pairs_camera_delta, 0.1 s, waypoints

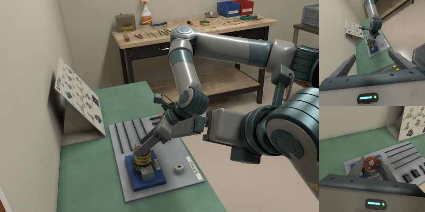R -61 139 971, -62 59 52, 26 -47 84, 57. L 97 66 578, -29 17 94, 94 23 25, 128. Base. Camera 685, -8 -88 -47

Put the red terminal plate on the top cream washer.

R: position x=+0 y=+2 z=+0 rotation rx=+0.0 ry=-0.1 rz=+0.0 grip=-10 | L: position x=+0 y=+0 z=+0 rotation rx=+0.0 ry=+0.0 rz=+0.1 | base forward=+0 left=+1 turn_left=+0.0
